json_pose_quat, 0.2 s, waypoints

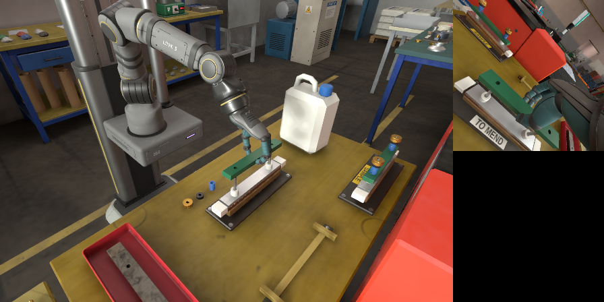R 585 -9 126, 0 1 -100, 100 -1 0, 20, tips 12 22 104, 20 55 105, 6 55 104. Base. Camera 876 -404 497, -56 58 -59, 72 70 0
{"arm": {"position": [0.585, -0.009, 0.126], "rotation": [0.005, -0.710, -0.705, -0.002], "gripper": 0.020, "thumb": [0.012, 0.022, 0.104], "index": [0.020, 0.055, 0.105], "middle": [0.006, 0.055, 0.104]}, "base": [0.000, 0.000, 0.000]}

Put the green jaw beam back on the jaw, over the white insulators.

{"arm": {"position": [0.586, -0.009, 0.123], "gripper": 0.005, "thumb": [0.015, 0.042, 0.098], "index": [0.019, 0.045, 0.102], "middle": [0.005, 0.045, 0.100]}}
